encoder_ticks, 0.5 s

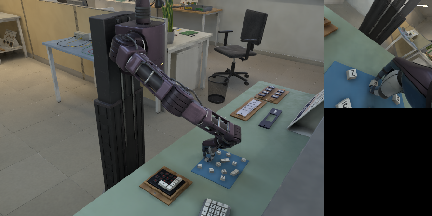R joints 70 17 -115 60 126 -72 -126, 414 -59 777, -3 1 -100, -91 42 3, 6, tips 13 26 105, 13 51 106, 5 37 62, -8 34 55, -18 33 50. Torso joints 712. Base. Camera 735 -940 1502, -47 75 -47, 85 53 1
2844,2240,737,2729,3485,1230,620,6,13,26,105,13,51,106,5,37,62,-8,34,55,-18,33,50,712,0,0,2048

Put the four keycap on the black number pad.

2866,2257,742,2771,3482,1227,645,0,13,30,104,14,47,104,5,37,59,-8,34,54,-18,34,48,712,0,0,2048
